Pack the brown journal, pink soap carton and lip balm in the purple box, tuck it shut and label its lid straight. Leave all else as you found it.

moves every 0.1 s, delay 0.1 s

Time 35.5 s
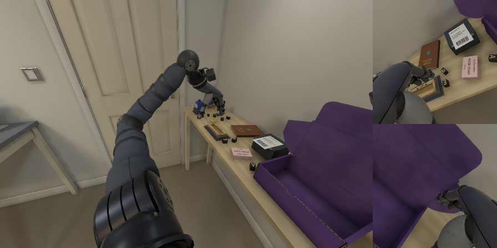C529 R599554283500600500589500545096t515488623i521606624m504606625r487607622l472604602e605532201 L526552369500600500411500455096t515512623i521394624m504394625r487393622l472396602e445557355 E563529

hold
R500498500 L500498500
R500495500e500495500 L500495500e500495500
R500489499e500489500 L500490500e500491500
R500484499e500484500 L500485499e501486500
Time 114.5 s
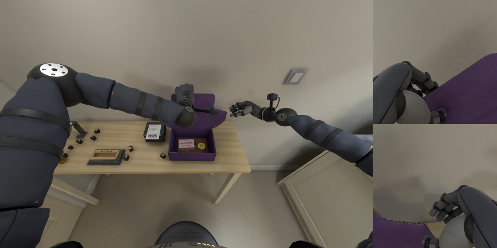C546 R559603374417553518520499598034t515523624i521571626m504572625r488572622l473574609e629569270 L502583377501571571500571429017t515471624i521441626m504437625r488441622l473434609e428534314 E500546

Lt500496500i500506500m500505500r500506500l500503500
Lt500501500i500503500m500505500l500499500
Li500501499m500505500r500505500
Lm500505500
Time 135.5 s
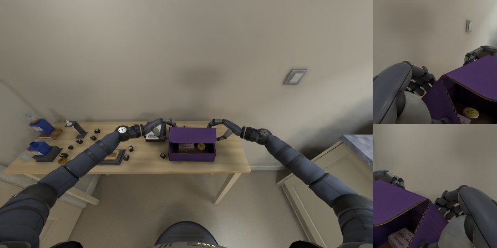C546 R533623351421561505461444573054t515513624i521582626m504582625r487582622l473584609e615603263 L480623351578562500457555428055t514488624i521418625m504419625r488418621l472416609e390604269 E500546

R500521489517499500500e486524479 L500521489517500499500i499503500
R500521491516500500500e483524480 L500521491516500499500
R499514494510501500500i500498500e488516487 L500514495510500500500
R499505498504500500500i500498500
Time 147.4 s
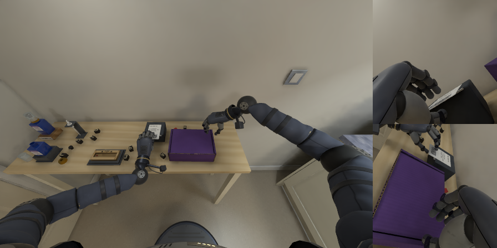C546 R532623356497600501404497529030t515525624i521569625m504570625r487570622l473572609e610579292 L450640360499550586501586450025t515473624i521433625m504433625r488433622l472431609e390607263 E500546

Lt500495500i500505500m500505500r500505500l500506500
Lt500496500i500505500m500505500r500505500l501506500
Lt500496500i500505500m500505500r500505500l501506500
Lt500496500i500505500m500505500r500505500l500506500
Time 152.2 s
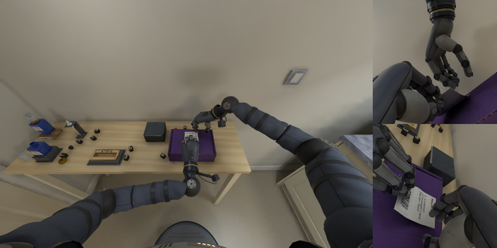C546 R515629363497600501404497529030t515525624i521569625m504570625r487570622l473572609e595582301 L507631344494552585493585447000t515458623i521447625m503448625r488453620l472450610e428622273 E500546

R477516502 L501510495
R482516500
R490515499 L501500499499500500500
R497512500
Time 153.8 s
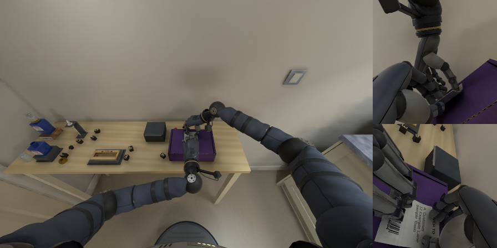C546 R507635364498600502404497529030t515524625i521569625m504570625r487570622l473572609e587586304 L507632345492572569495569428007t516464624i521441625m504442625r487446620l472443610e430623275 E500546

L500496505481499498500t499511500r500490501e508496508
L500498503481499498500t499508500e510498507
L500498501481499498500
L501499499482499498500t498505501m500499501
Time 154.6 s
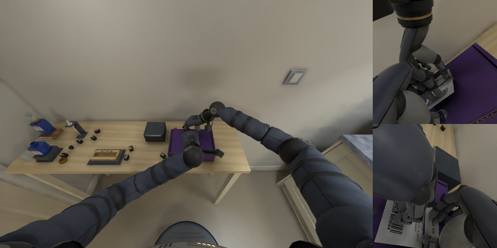C546 R506635364498600502404497529030t515525625i521569625m504570625r487570622l473572609e587586304 L507631343497595530499530405020t515472624i521437625m504436626r487436621l472434609e437621279 E500546

L499500494
Rt498500499
hold
hold
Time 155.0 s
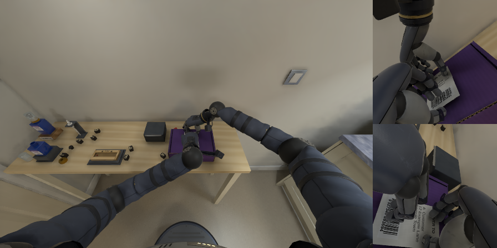C546 R507635364498600502404497529030t515524624i521569625m504570625r487570622l473572609e588586304 L507631341498595530500530405018t515470624i521437625m504436626r487436621l472434609e436622278 E500546

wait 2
Rt500502500i500498500
Rt500506499i500495499m500498499 L500501502
Rt501511498i500493498m500497499
Rt501511498 L500501502
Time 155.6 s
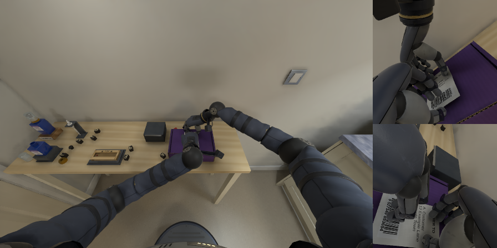C546 R507636364498600502404497529026t516525623i521565624m504568624r487570622l473572609e588586304 L507631342497595530500530405018t515470624i521437625m504436626r487436621l472434609e436622278 E500546

Rm500498500
Rt499496502i500506502m500502501
Rt499492503i500507502
Rt498490503m500504502 L494494498
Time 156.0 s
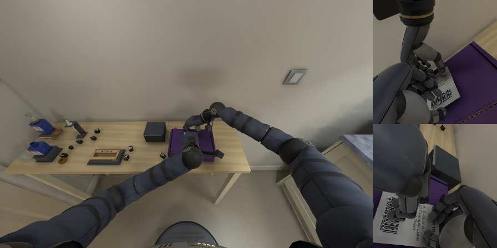C546 R506635364497600502404497529023t516530623i521567625m504568625r487570622l473572609e588586304 L507631342498595530500530405018t515470624i521437625m504436626r487436621l472434609e436622278 E500546

Rt498490502m500501500 L485482492499501499500e486497502
Rt498490502 L472478490499504499500e472495501
Rt498490502 L459482494499507500500e456493495
R502507495t498489502 L450489498499509500500e445490489
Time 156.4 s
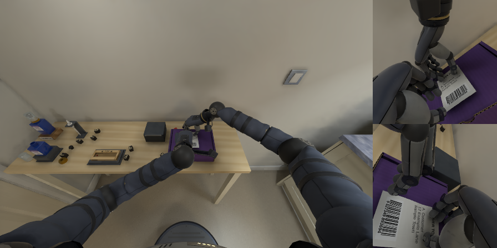C546 R506635364497600502404496529026t515528624i521569625m504569625r487570622l473572609e587586304 L496624338500596529495529404018t515470624i521437625m504436626r487436621l472434609e425620277 E500546

R503506487500502500500t498488501e512500494 L447491501499510500500e439486485
R503505480499504500500t500488501 L448492501499510500500e438480482
R503505476499506500500t503489501 L449491499499510500500
R502505475499508500500t504492501 L449491499499510500500
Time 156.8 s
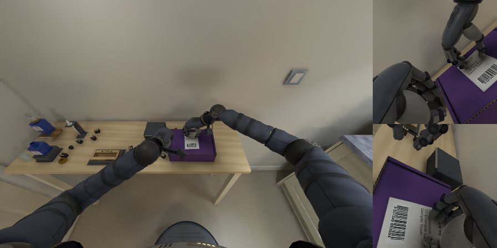C546 R506635357497600502406497534034t511520625i521569625m504569625r487570622l473572609e593585301 L474620337504596528480528406018t515470624i521437625m504436626r487436621l472434609e399612269 E500546

R501504475500509501500t505495501 L448491499498510500500
R500504475500509501500t506498501 L447491500498510499500
R501504476499508500500t506501500 L448491499499511499500
R501504481499507500500t505503500 L460493499500508499500
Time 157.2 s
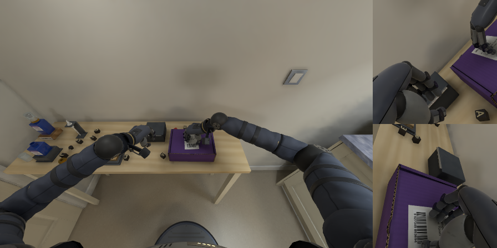C546 R507636348498600502411497545036t514518625i521569625m504569625r487570622l473572609e598587296 L451616337509597525466526410018t515470624i521437625m504436626r487436621l472434609e375593256 E500546

R501503489t505503500 L480496500
Rt503503500 L496500501499501500500
R502503500t502503500
Rt501504500
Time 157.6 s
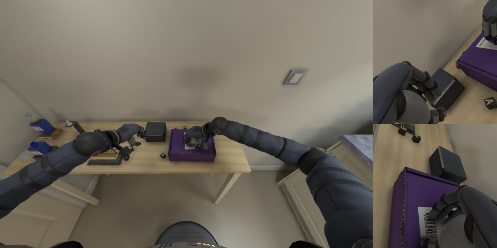C546 R506636345497600502412497548034t517521625i521569625m504569625r487570622l473572609e599588295 L446615337510597524463526411018t515470624i521437625m504436626r487436621l472434609e371587252 E500546

L500500500
Rt500504499
Rt499505499
Rt499505499 L500500500
Rt499505499
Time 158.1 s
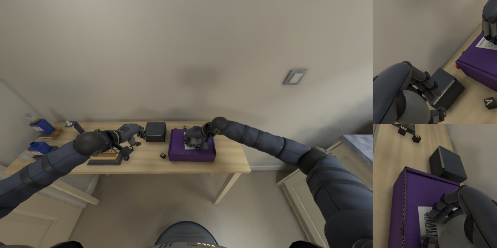C546 R506636345498600502412497548032t517523625i521569625m504569625r487570622l473572609e599588296 L446615337510597524463526411018t515470624i521437625m504436626r487436621l472434609e371587252 E500546

hold
Rt498504500 L499500500
hold
R501500500t498503500
R506492500501502501500
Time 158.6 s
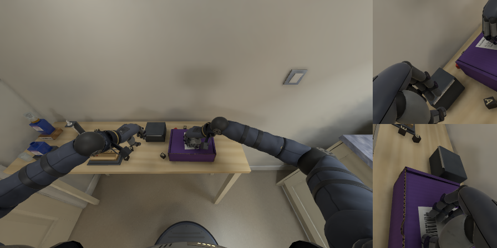C546 R506636345498600502412497548029t516525625i521569625m504569625r487570622l473572609e599588296 L446615336510597524463526411018t515470624i521437625m504436626r487436621l472434609e371587252 E500546

R514482499501504501500
R530479494503509503500t500499500
R546481491505515504500t500497500
R554485488505518504500
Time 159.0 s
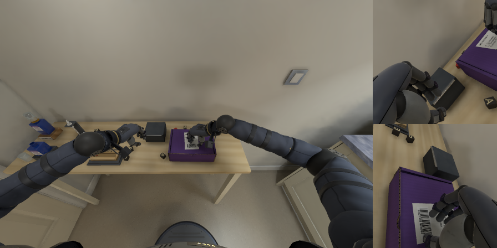C546 R519628343494600507420491559028t515526624i521569626m504569625r487570622l473572609e611585287 L446615336510597524463526411018t515470624i521437625m504436626r487436621l472434609e371587252 E500546

R555485489505518505500
R554486490505518505500
R553486491504517504500e535475454
R553486490504517504500e530471454
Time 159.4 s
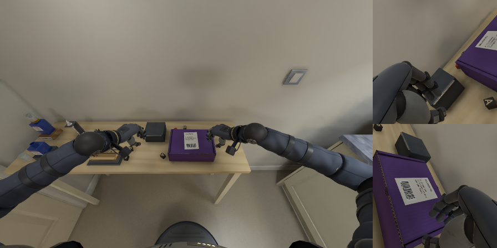C546 R538623340491598515437482575030t514524624i521569626m504569625r487570622l473572609e627577268 L446615336510597524463526411018t515470624i521437625m504436626r487436621l472434609e371587252 E500546

R554486490505518504500e526467453
R553487489505518504500
R549487490505516504500
R530492494503510503500
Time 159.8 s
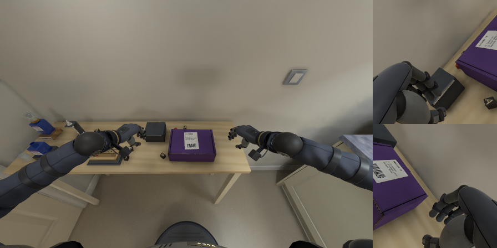C546 R564616335490596526462472588030t514524624i521569626m504569625r487570622l473572609e637562248 L446615336510597524463526411018t515470624i521437625m504436626r487436621l472434609e371587252 E500546

R511497498
hold
hold
hold
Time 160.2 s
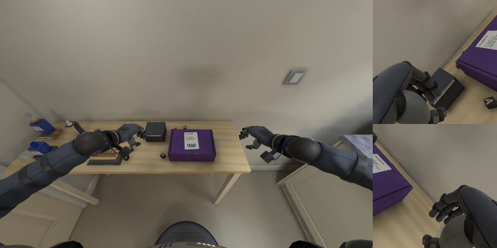C546 R567615335489596527465471589030t514524624i521569626m504569625r487570622l473572609e638560245 L446615336510597524463526411018t515470624i521437625m504436626r487436621l472434609e371587252 E500546

hold
hold
hold
hold
